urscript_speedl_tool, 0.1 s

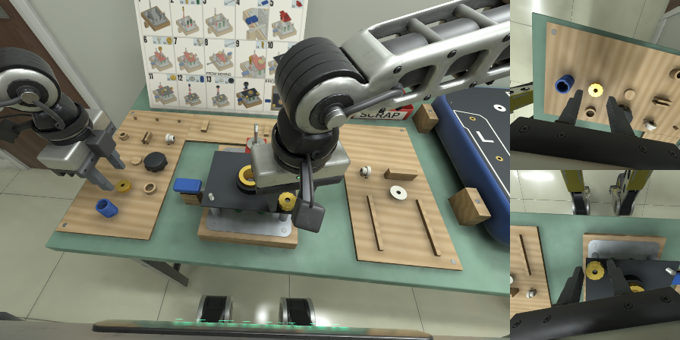R 53 325 168, 0 100 0, -98 0 -17, 40. L -287 373 250, 0 100 0, 10 0 100, 41. Base. Head 2 55. Camera 430, 0 82 57, 100 0 0

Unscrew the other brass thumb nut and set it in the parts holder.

speedl(in_tool([0.000, 0.000, 0.000, 0.00, 0.01, 2.06]), a=5) # right
rq_move(162) # right
speedl(in_tool([0.000, 0.000, 0.000, 0.00, 0.00, 0.00]), a=5) # left
rq_move(159) # left
set_base([0.000, 0.000, 0.00])
set_head([0.00, 0.00])
